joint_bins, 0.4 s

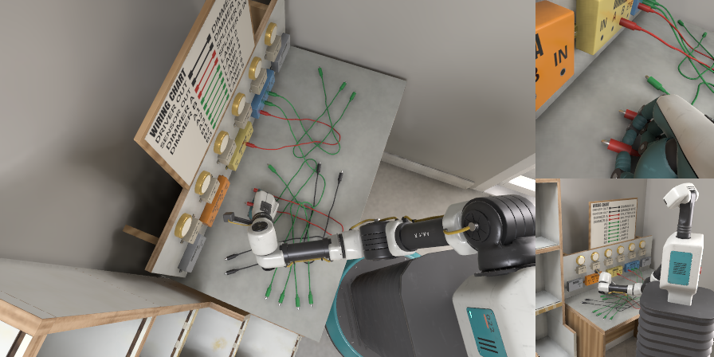R joints 21 5 64 -37 -86 128, 478 -408 775, 31 -17 -93, -48 -88 0, 1, tips 18 35 106, 19 57 107, 6 44 65, -10 41 58, -22 41 53. Torso joints 384. Base. Camera 403 -122 1985, 1 -29 -96, -99 15 -6

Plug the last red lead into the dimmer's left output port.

127 129 141 129 118 121 1 128 127 129 128 127 128 128 128 127 128 129 127 128 129 127 128 128 128 128
